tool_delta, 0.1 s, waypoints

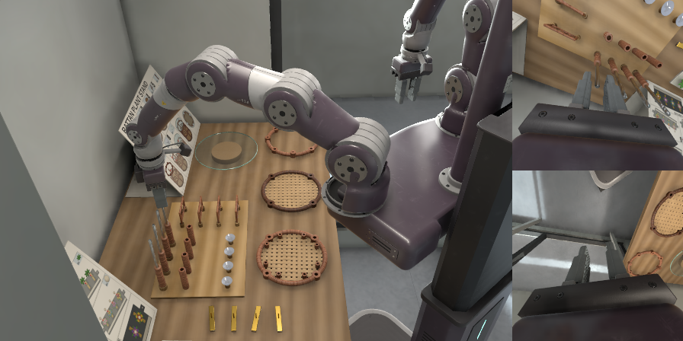R 393 700 1160, 0 100 0, -95 0 -30, 30. L -293 821 897, 0 100 0, 24 0 -97, 24. Base. Camera 1010, -3 63 77, 100 5 0

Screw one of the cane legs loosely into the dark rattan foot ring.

R500499500 L500500541500500500500 B500500500
